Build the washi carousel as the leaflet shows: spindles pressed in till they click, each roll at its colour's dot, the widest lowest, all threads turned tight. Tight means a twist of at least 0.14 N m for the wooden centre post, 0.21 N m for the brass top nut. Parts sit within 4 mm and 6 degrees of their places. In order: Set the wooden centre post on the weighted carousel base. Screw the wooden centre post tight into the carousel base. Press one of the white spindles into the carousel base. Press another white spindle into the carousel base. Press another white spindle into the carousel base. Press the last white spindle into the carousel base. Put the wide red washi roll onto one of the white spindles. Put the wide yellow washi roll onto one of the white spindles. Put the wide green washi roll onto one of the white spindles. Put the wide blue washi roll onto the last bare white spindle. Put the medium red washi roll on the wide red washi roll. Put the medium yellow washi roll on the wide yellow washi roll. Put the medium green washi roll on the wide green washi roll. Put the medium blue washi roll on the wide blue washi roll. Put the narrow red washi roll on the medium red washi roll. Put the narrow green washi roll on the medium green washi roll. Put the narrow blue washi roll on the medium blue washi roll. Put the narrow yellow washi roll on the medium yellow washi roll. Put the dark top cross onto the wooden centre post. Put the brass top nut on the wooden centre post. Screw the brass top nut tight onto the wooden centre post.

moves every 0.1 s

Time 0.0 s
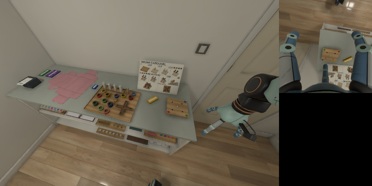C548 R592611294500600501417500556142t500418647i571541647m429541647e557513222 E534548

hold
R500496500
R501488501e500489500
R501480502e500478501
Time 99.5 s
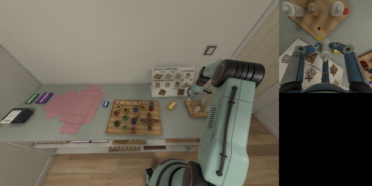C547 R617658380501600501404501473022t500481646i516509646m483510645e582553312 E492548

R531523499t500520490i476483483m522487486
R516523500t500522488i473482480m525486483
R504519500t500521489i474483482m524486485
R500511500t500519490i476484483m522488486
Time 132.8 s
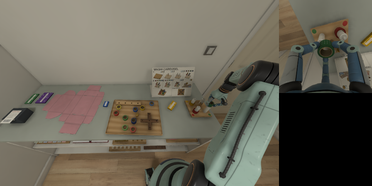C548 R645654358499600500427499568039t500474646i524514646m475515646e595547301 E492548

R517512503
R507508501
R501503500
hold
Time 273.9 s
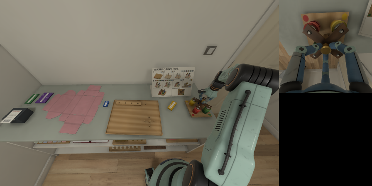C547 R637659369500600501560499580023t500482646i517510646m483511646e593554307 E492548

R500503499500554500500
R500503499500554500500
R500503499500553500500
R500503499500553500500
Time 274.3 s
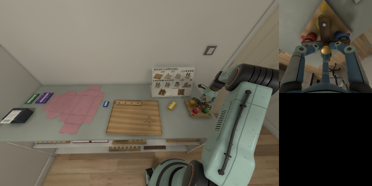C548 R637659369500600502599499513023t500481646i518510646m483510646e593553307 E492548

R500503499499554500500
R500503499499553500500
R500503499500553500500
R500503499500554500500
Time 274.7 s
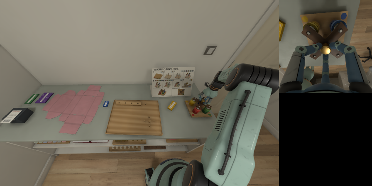C548 R637659369501600501578500438023t500481646i518510646m483510646e593553307 E492548

R500503499500555501500
R500503499500554501500t499515493i482492491
R500503499500554500500
R500503499499554500500
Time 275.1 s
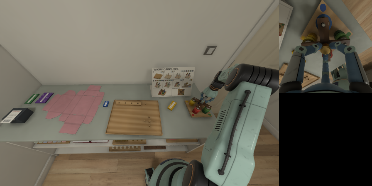C548 R637659369501600501509501400023t500481646i517510646m483510646e593553307 E492548

R500503499499550501500
R500503499500531500500
R500503499500512500500
hold
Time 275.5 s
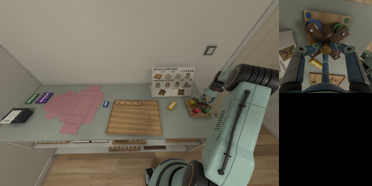C547 R637659369501600501462501408023t500481646i517510645m483510646e593554308 E492548

hold
R500500500500500500500
hold
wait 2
R500502500500497500500t499509496i489495495m511493495
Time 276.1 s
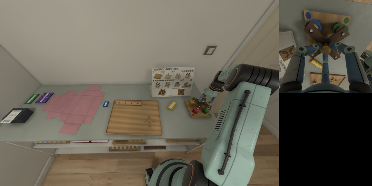C548 R637659369501600501462501407023t500481646i517510646m482510646e593554307 E492548

R500503499499494501500t500502499i498499499m502499499
R500503499499489501500t500498500i502501500m499501500
R500503499500483500500t500496500i504502500m497502500
R500502499500469500500t500496500i505502500m497503500
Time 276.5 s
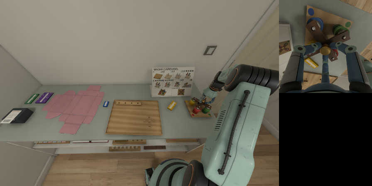C548 R637660369501600501483501401030t500478646i519512646m480511646e593554308 E492548

R500500500500455500500i503501500
R500500500500449500500i501500500m499501500
R500500500500448500500t500498500
R500500500500447500500t500498500i501500501m499500500
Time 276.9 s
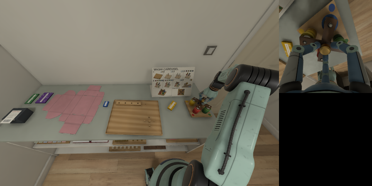C548 R637660369501600501556500417034t500475646i521512646m478513646e593554308 E492548

R500500500500447500500t500498500i501501501
R500500500500447500500i501501501
R500500500500447500500m499501500
R500500500500447500500
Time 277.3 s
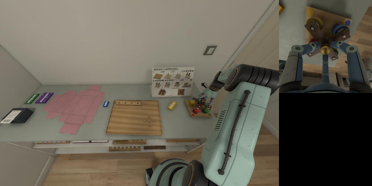C548 R637660369501600501599499484037t500474646i523513647m477513646e593554308 E492548

R500501500500447500500
R500501500500447500500
R500500499500448500500
R500500499500448500500
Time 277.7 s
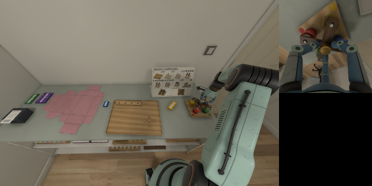C548 R637660369501600502580499560037t500474646i523513647m477514646e593554307 E492548

R500500500500447500500
R500500500499448500500
R500500500499448500500
R500500500500448500500
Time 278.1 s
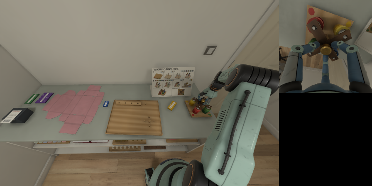C548 R637660369500600501513499599037t500474646i523513647m477514646e593554307 E492548

R500500500500449500500
R500500500500448500500
R500500501500448500500
R500500500500448500500
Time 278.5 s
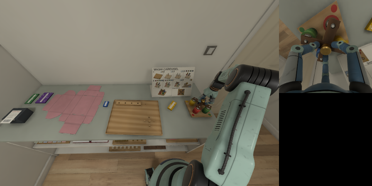C548 R637660369500600501438499578037t500474646i523513647m477514646e593554308 E492548

R500500500500447500500
R500500500500448500500
R500500500500448500500
R500500500500447500500
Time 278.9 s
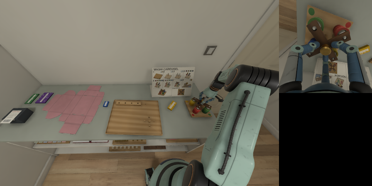C548 R637660369500600500400499510037t500474646i523513647m477514646e593554308 E492548

R500500500500447500500
R500500500500448500500
R500500500500452500500
R500500500500469500500
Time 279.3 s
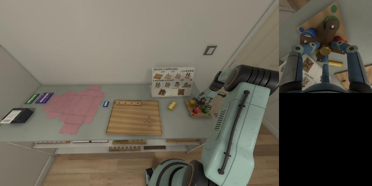C548 R637660369500600500419500441037t500474646i523513647m477514646e593555308 E492548

hold
hold
hold
R500499500501503500500t500505500i496497500m504498500
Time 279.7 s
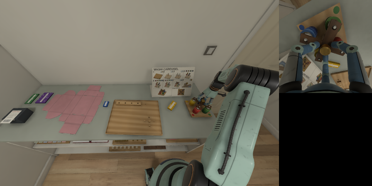C548 R637660369500600500421500438037t500474646i523513647m477514646e593555308 E492548

R499499500501506500500
R499499500500509500500t500505500i496497500m504498500
R500500500500513500500t500505500i495497500m504498500
R500501500500528500500t500499500i495497500m504498500
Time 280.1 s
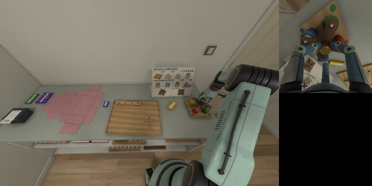C548 R637660369500600501411500455027t500479647i519510647m481512647e593554307 E492548

R500500500500545500500t500499500i499500500m501499500
R500500500499551500500t500507497i492496496m506495497
R500500500499553500500t500513495i486492492m513491493
R500500500500552500500t500517493i480489488m519488489
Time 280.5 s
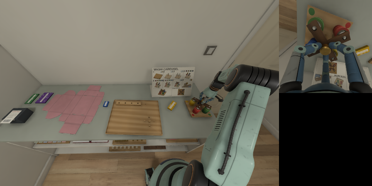C548 R637660369500600500402500520025t500479646i517509647m482511646e593554308 E492548

R500500500500553500500i481490489
R500500500500553500500
R500499501500553500500i481492489
R501499501500553500500
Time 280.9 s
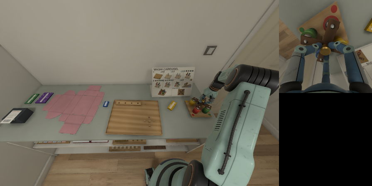C548 R637660369500600500455499590024t500481646i517507646m483513646e593554308 E492548

R501499500500554500500
R501499500500553500500i480493490m517486490
R501499500500553500500
R501499500500552500500
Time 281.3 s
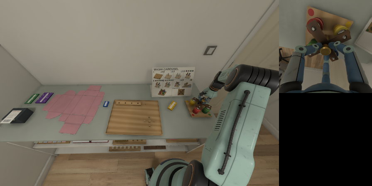C548 R637660369500600501533500594024t500481646i517508646m483513646e593554308 E492548

R501499500500553500500i479494489m516485489
R501499499500553500500
R501499499500553500500
R501499499500553500500
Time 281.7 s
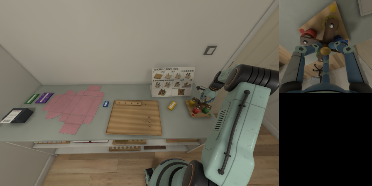C548 R636660369500600501586500551024t500481646i517508646m483512646e593554307 E492548

R501499499500553500500i479494490m516486490
R501499498500553499500
R501499498500554499500
R500499498500552500500
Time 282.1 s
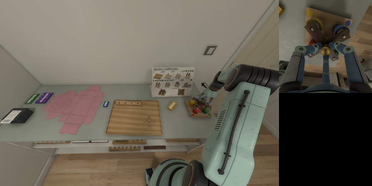C548 R637660369501600501593500463024t500481646i517508646m483512646e593554307 E492548

R500499498500552500500
R500499498500553500500i479495489
R500499498500554500500
R499499498500554500500
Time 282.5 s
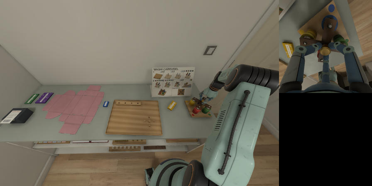C548 R637660369500600501538501408024t500481646i516508646m482512646e593554307 E492548

R499499498500552500500
R499499499500553500500
R499499499500549500500i480496490
R498499499499531500500
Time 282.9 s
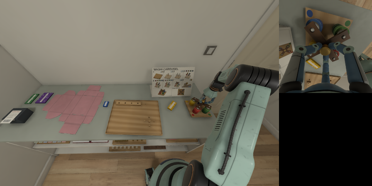C548 R637660369501600501466501406024t500481646i516509646m482512646e593554308 E492548

hold
R498499500500502500500
hold
hold
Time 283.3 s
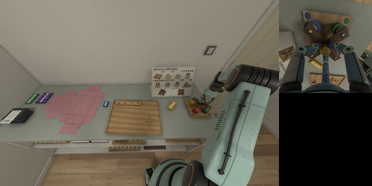C548 R637660369501600501462501408024t500481646i516509646m482512646e593554308 E492548

R498499500500496500500t500511495i486495493m513490493
R498498500500493500500t500504498i495499498m505496498
R498498500500489501500t500499500i501500500m499501500
R498499500500482501500t500497500i502501500m497502500
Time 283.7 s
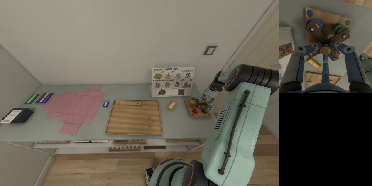C548 R637660369500600501474501403027t500479647i518511647m481512646e593554308 E492548

R499499499500468500500t500495500i503502500m496503500
R500500500500455500500t500493500i506503499m494503500
R500500500500448500500t500495500i506503499m497501500
R500501500500447500500i504502500
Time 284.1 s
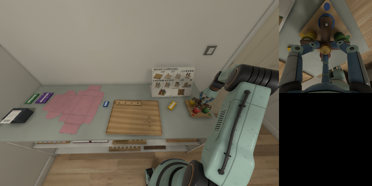C548 R637660369500600501541501409039t500472647i524513646m476514646e593554307 E492548

R500500500500448500500
R500500500500448500500
R500500500500447500500
R500500500500447500500
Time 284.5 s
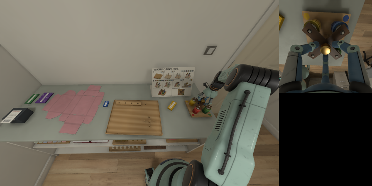C548 R637660369500600501594500465040t500472647i525514647m476514646e593554308 E492548

R500500500500447500500
R500500500500448500500
R500500500500447500500
R500500500500448500500
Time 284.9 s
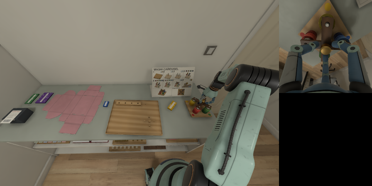C548 R637660369500600501594499534040t500472647i525514647m476514646e593554308 E492548

R500500500500448500500
R500500500500448500500
R500500500500448500500
R500500500500448500500
